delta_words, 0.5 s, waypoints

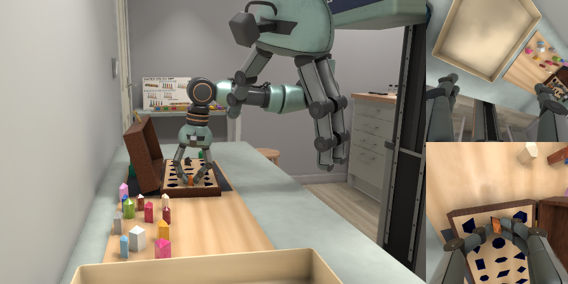R -61 293 897, -12 99 1, -99 -12 -2, 12, tips 0 -15 145, 12 13 147, -12 15 146. L 75 70 395, -4 97 26, -64 -22 74, 126, tips 0 75 145, 12 -74 147, -12 -74 147. Base. Camera 348, 0 21 98, 100 0 0

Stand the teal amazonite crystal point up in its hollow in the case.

R right 79 up 19 away 154 tipaway 26 cw 2 tipright 3 open 60t500469500i500531500m500530501 L right 0 tipaway 0 B500500500
